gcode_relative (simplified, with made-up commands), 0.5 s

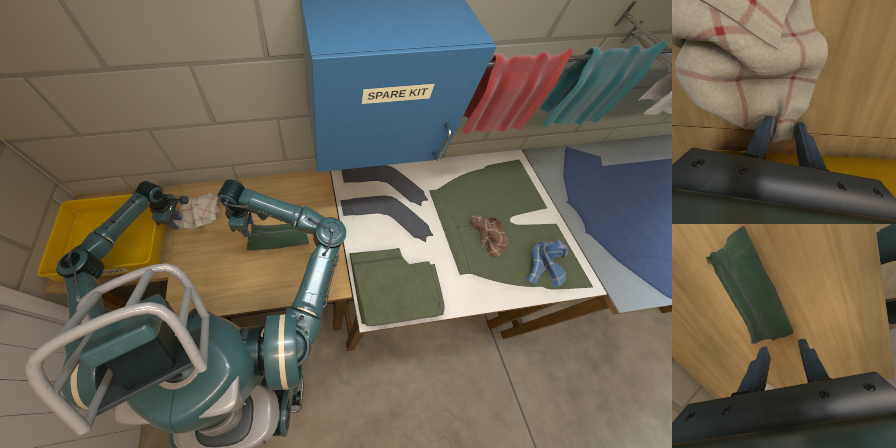R 461 -77 164, 1 1 -100, -99 17 0, 40. L 594 248 14, -1 0 -100, -100 10 1, 32. Base. Camera -57 -311 1080, 48 -6 -87, -9 -100 2

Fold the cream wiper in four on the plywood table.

T2 G91 G1 X3.9 Y0.1 Z0.0 A-0.1 B-0.4 C0.0 S24.0
